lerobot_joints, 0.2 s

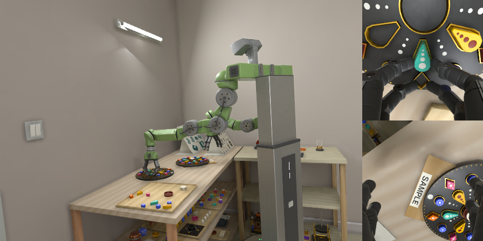R joints -19 -9 72 48 122 145 51, 495 -55 118, 0 0 -100, 0 100 0, 126, tips 18 -74 147, 18 74 147, -18 74 147, -18 -74 147. L joints 31 21 52 15 25 -109 49, 511 505 33, -12 13 -98, -71 -70 -1, 19, tips 18 17 147, 18 -19 147, -18 -15 146, -18 14 145. Torso joints 696. Base. Camera -940 1307 497, 80 -60 -7, -60 -80 -7
{"right_j1.pos": -18.9, "right_j2.pos": -9.3, "right_j3.pos": 72.5, "right_j4.pos": 48.4, "right_j5.pos": 122.0, "right_j6.pos": 145.3, "right_j7.pos": 50.9, "right_grip.pos": 100, "right_thumb_x.pos": 18.4, "right_thumb_y.pos": -73.8, "right_thumb_z.pos": 146.7, "right_index_x.pos": 18.4, "right_index_y.pos": 73.6, "right_index_z.pos": 146.7, "right_middle_x.pos": -18.4, "right_middle_y.pos": 73.6, "right_middle_z.pos": 146.7, "right_ring_x.pos": -18.4, "right_ring_y.pos": -73.6, "right_ring_z.pos": 146.7, "left_j1.pos": 30.8, "left_j2.pos": 20.7, "left_j3.pos": 52.0, "left_j4.pos": 15.3, "left_j5.pos": 25.3, "left_j6.pos": -109.3, "left_j7.pos": 49.1, "left_grip.pos": 15, "left_thumb_x.pos": 18.5, "left_thumb_y.pos": 16.9, "left_thumb_z.pos": 147.2, "left_index_x.pos": 18.4, "left_index_y.pos": -18.6, "left_index_z.pos": 146.7, "left_middle_x.pos": -18.4, "left_middle_y.pos": -14.6, "left_middle_z.pos": 145.5, "left_ring_x.pos": -18.4, "left_ring_y.pos": 13.7, "left_ring_z.pos": 145.3, "t1.pos": 696.0, "forward.pos": 0.0, "left.pos": 0.0, "turn_left.pos": 0.0}

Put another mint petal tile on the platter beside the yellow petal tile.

{"right_j1.pos": -18.9, "right_j2.pos": -9.3, "right_j3.pos": 72.5, "right_j4.pos": 48.4, "right_j5.pos": 122.0, "right_j6.pos": 145.3, "right_j7.pos": 50.9, "right_grip.pos": 100, "right_thumb_x.pos": 18.4, "right_thumb_y.pos": -73.8, "right_thumb_z.pos": 146.7, "right_index_x.pos": 18.4, "right_index_y.pos": 73.6, "right_index_z.pos": 146.7, "right_middle_x.pos": -18.4, "right_middle_y.pos": 73.6, "right_middle_z.pos": 146.7, "right_ring_x.pos": -18.4, "right_ring_y.pos": -73.6, "right_ring_z.pos": 146.7, "left_j1.pos": 30.8, "left_j2.pos": 20.8, "left_j3.pos": 51.8, "left_j4.pos": 15.3, "left_j5.pos": 25.2, "left_j6.pos": -109.3, "left_j7.pos": 49.1, "left_grip.pos": 13, "left_thumb_x.pos": 18.5, "left_thumb_y.pos": 16.0, "left_thumb_z.pos": 147.2, "left_index_x.pos": 18.4, "left_index_y.pos": -17.6, "left_index_z.pos": 146.7, "left_middle_x.pos": -18.4, "left_middle_y.pos": -14.0, "left_middle_z.pos": 145.6, "left_ring_x.pos": -18.4, "left_ring_y.pos": 14.4, "left_ring_z.pos": 145.5, "t1.pos": 696.0, "forward.pos": -0.2, "left.pos": -0.1, "turn_left.pos": 0.0}
